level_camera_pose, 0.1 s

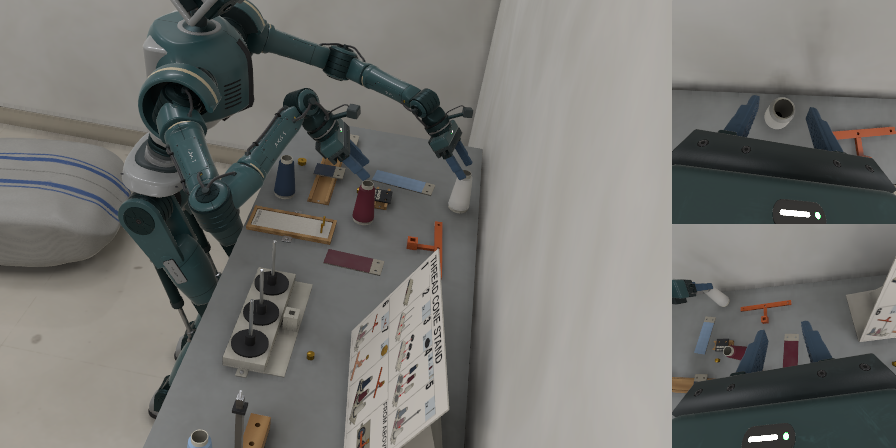R 155 987 1524, 71 70 0, -1 0 -100, 48. L 454 1154 1819, 61 76 -23, -35 0 -94, 66. Base. Camera 1283, 6 60 80, 100 -9 0
R539747631571570500499500400048 L613789705561576477465500406066 B500500500

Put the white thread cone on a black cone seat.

L615795704561576477465500406066
